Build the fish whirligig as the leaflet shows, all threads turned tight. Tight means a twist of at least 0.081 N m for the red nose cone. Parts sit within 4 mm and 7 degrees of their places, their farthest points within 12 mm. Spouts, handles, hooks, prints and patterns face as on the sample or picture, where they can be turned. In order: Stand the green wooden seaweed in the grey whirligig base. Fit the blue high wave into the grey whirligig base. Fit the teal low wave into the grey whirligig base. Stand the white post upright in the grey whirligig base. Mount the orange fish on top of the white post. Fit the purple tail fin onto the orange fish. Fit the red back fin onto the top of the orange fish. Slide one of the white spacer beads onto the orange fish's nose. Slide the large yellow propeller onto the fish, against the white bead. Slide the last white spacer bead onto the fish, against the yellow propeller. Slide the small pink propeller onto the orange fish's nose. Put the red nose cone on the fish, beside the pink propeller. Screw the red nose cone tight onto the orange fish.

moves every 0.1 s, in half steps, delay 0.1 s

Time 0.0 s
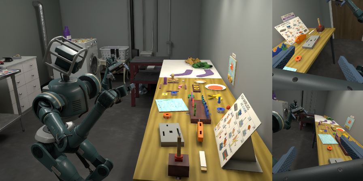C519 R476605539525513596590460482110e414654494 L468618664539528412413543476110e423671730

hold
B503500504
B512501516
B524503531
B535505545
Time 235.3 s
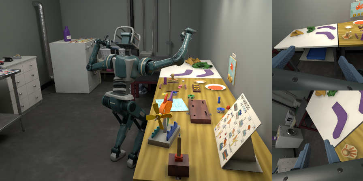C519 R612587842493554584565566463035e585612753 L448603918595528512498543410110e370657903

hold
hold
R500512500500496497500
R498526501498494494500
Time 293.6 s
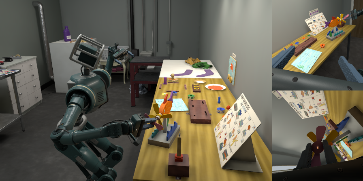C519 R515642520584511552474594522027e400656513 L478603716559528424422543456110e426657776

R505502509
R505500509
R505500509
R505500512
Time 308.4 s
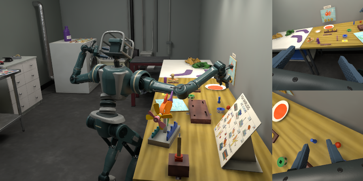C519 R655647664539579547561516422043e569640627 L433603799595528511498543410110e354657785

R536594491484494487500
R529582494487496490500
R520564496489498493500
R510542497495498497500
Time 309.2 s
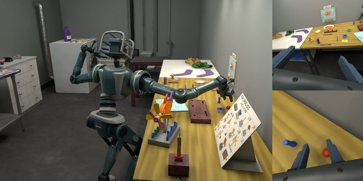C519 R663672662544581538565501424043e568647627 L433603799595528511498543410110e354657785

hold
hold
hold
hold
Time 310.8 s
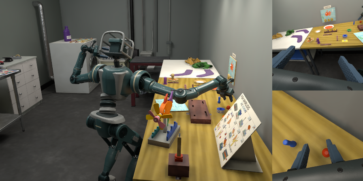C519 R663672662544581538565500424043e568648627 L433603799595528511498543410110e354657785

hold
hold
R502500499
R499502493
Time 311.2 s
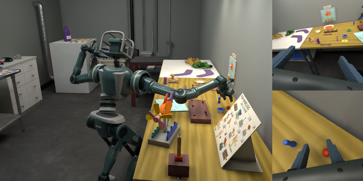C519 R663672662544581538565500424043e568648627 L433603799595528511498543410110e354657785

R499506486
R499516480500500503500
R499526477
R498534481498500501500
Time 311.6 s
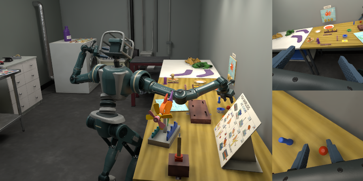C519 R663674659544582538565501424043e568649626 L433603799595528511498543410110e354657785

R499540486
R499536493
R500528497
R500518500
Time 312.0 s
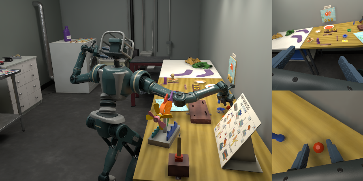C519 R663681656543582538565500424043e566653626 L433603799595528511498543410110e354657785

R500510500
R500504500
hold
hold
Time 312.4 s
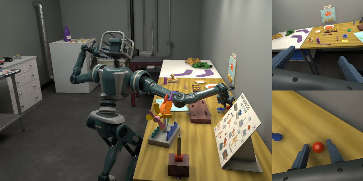C519 R663684656543582538565500424043e566654626 L433603799595528511498543410110e354657785

R500500500
hold
hold
hold
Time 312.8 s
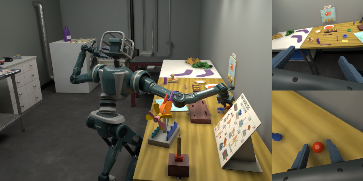C519 R663684656543582538565500424043e566654626 L433603799595528511498543410110e354657785

hold
hold
hold
hold
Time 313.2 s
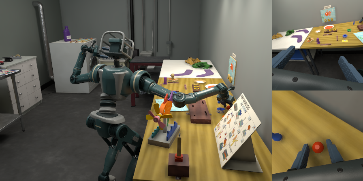C519 R663684656543582538565500424043e566654626 L433603799595528511498543410110e354657785

hold
hold
hold
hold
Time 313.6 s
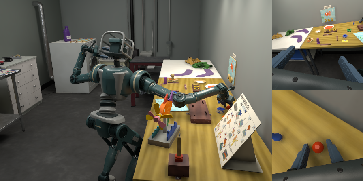C519 R663684656543582538565500424043e566654626 L433603799595528511498543410110e354657785

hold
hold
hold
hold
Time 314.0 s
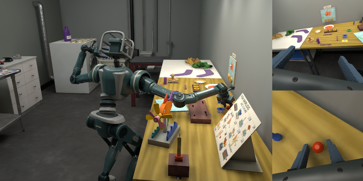C519 R663684656543582538565500424043e566654626 L433603799595528511498543410110e354657785

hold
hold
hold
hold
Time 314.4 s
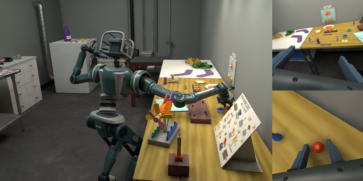C519 R663684656543582538565500424043e566654626 L433603799595528511498543410110e354657785

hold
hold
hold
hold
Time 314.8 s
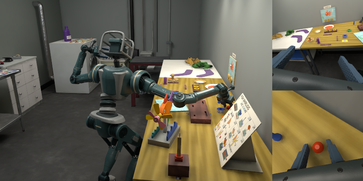C519 R663684656543582538565500424043e566654626 L433603799595528511498543410110e354657785

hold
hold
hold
R500500500500500500460
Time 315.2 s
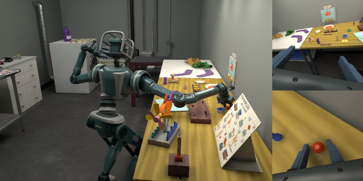C519 R663684656543582538565500424043e566654626 L433603799595528511498543410110e354657785

R500500500500500500460
R500500500500500500460
R500500500500500500467
hold
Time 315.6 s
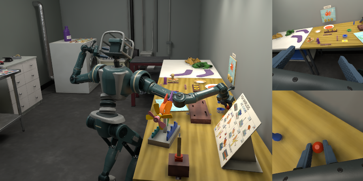C519 R663684656543582538565500424027e566654626 L433603799595528511498543410110e354657785

hold
hold
R500496500
R498490501
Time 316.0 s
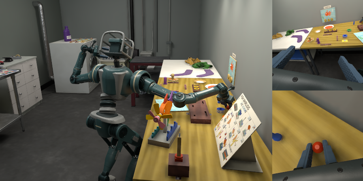C519 R663684656543582538565500424026e566654626 L433603799595528511498543410110e354657785

R494478508503502500500
R488464517507502502500
R481452534512502505500
R471438550519504508500
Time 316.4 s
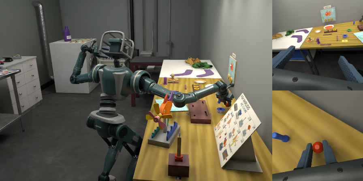C519 R661678659543581540564504423026e566654626 L433603799595528511498543410110e354657785

R463432562525506511500
R458428571529506513500
R456426575530506511500
R455428574529506513500
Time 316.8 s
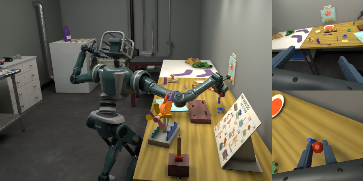C519 R653663673539575553559523423026e566654626 L433603799595528511498543410110e354657785

R455428574530506514500
R455426574528504515500
R455426574528504515500
R455426574528504515500
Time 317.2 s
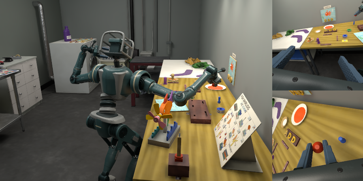C519 R643646690534567566552545428026e567652627 L433603799595528511498543410110e354657785

R455426574530502517500
R455426574528502518500
R453426572527502520500
R455426571527500520500
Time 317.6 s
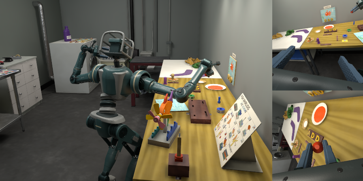C519 R632630706528555579543566438026e569646627 L433603799595528511498543410110e354657785

R455424571528500518500
R455424571527500520500
R453426572525500521500
R455426571525498521500
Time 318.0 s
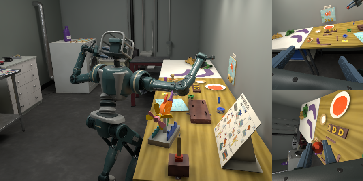C519 R622613722520542588531583453026e569634627 L433603799595528511498543410110e354657785

R455426571525498521500
R456426570525496521500e500438518
R456424570525496521500e502446524
R456424570522496521500
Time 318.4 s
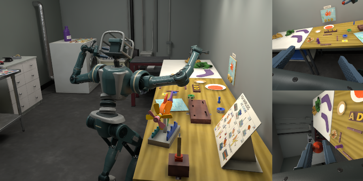C519 R612597739513528595517594470026e569619630 L433603799595528511498543410110e354657785

R454424569522494521500
R454424569523494522500
R459432563522494521500
R465440555518494519500
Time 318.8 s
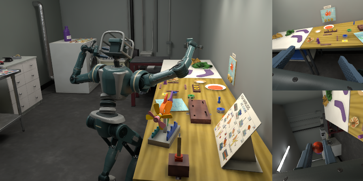C519 R603582752506515599504599485026e569606637 L433603799595528511498543410110e354657784

R473454540513494513500
R480468527509496508500
R490482513505498506500
R497494505
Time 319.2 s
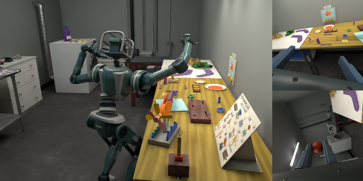C519 R596571762501505600493600495026e569600644 L433603799595528511498543410110e354657785

hold
hold
hold
hold
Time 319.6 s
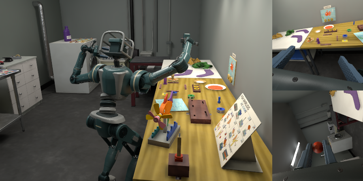C519 R596571763500504600492600496026e569599644 L433603799595528511498543410110e354657785

R502500499
hold
R500500497
hold
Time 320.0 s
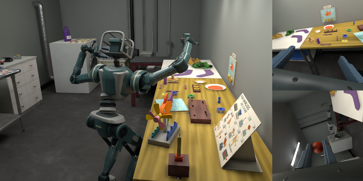C519 R596571763500504600492600496026e569600644 L433603799595528511498543410110e354657785

R500500500
hold
hold
hold
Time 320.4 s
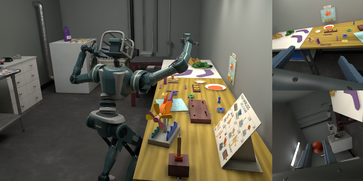C519 R596571762500504600492600496026e569600644 L433603799595528511498543410110e354657785

hold
B498499498
B494497492
B487493483
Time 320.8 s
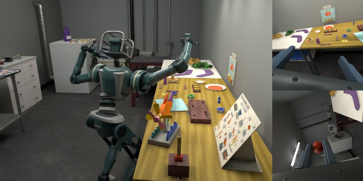C519 R596571761501505600492600495026e569600644 L433603798595528511497543410110e354657784

B480490473
B472487464
B466484456
B460481448
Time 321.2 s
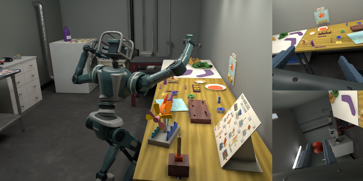C519 R599571737510505599492600496026e562600626 L440603789596528502489543410110e359657783

B455478442
B450477436
B445476430
B442475426
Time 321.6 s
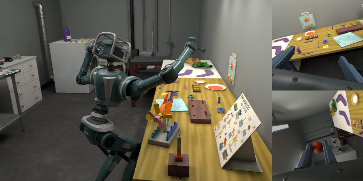C519 R598571687528504596491600498026e542600587 L451603768595528484472543414110e370657777

B440473423
B439472421
B439473421
B438473421
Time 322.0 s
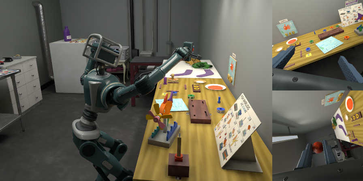C519 R582571625550504586491600500026e505600542 L459603738588528462453543423110e382657767

B440474423
B442475425
B444475428
B448476434
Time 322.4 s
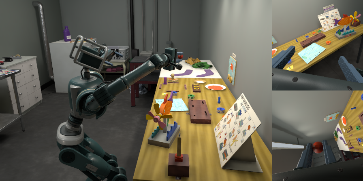C519 R553571570569504572491600502026e457600507 L459603709576528442436543437110e391657755

B454479440
B460482447
B465483454
B471486463
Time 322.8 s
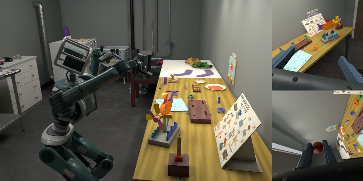C519 R522571533581504559492600504026e414600487 L455603687565528430426543449110e397657743

B478489471
B485492480
B493496489
hold
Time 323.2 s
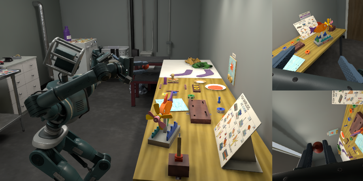C519 R506571519585504552492600504026e392600481 L451603677559528425422543455110e398657737

hold
hold
R499500498
hold
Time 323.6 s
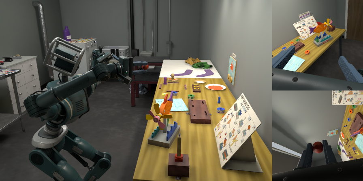C519 R506571519585504552492600504026e391600480 L452603677559528424422543455110e399657737

hold
hold
hold
hold
